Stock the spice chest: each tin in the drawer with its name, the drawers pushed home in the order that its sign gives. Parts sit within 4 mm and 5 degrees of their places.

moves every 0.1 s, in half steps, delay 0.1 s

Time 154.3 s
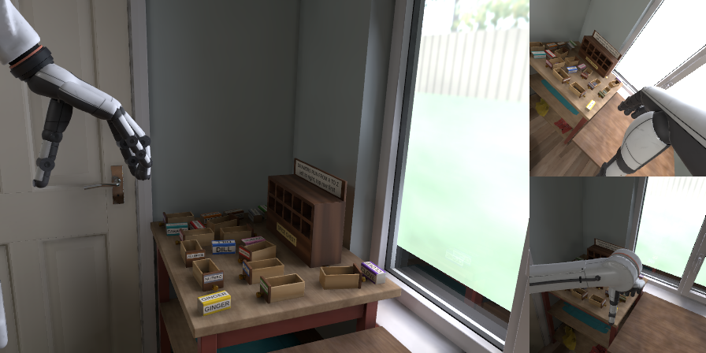C514 R427544438500600499584500554136t521485675i530648677m506649678r482650673l460647646e321508474

hold
Ri499500500m500497500
Ri497500500m500473498r500485502l500497502
Ri494500500m501438479r501441491l502469509
Ri493500499m502424446r502417458l509424494
Rm503446440r503431425l510415454
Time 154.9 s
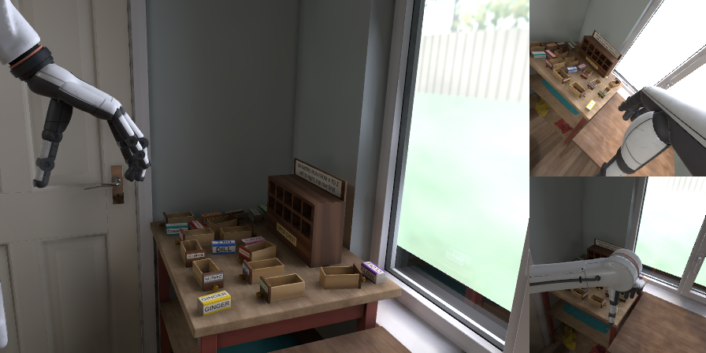C514 R427544438500600499584500554126t521485675i527648677m506615673r482625674l461637651e321508474

Rm502478458r502470436l506447436
Rl501486452
R500500502m500499491r501500492l500500482
Rm500500494r501500497l501500496
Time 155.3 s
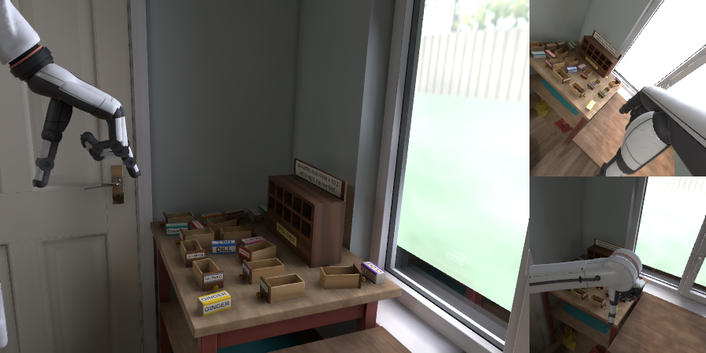C514 R427544438500600499584500554097t521484675i522643678m509562611r485557596l469554591e321508474

Rl501500497 B503502498
B512508494
Rl501501498 B523515487
Rl501501498 B534522482
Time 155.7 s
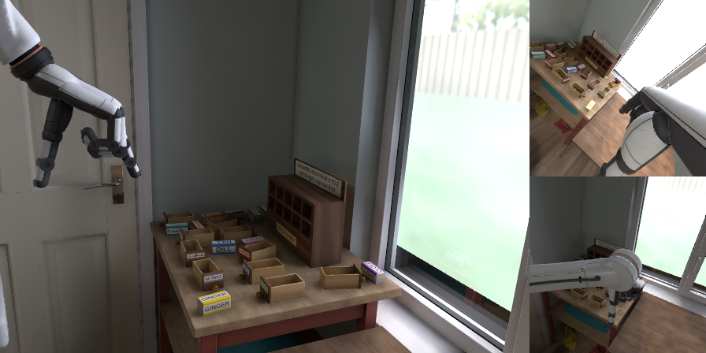C514 R427544438500600500585500553097t521484675i522643678m509562606r486557594l470554587e322508476

B542527477
B548531474
Rl500501499 B551532473
B550532473
